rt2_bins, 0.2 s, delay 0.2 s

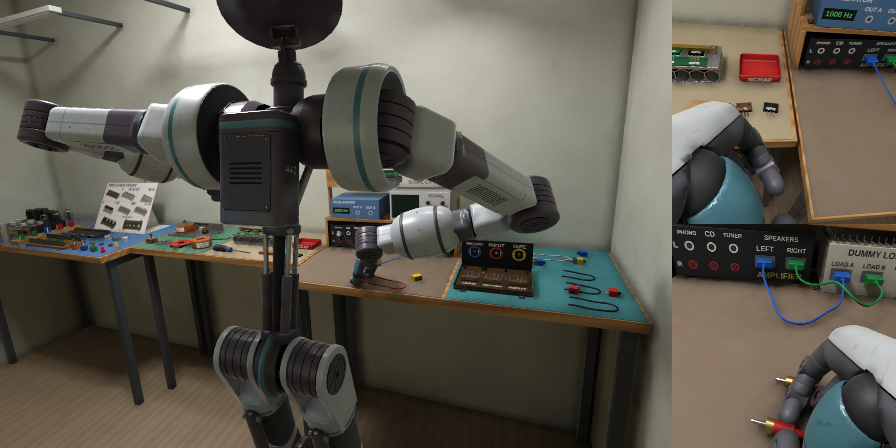R 484 39 841, 9 44 -89, 98 -21 0, 0, tips 25 44 132, 29 69 134, 9 56 79. L 410 410 1041, -20 -58 -79, -93 -14 33, 9, tips 24 -37 133, 26 -79 135, 8 -54 93. Base. Camera -735 -451 1383, 88 41 -24, 41 -91 -6

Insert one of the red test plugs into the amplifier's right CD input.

0 132 147 147 129 133 106 255 127 123 131 127 132 131 128 128 127 128 128 128 128 128 128 235 128 128 128 128 128 128 128 128 128 128 128 128
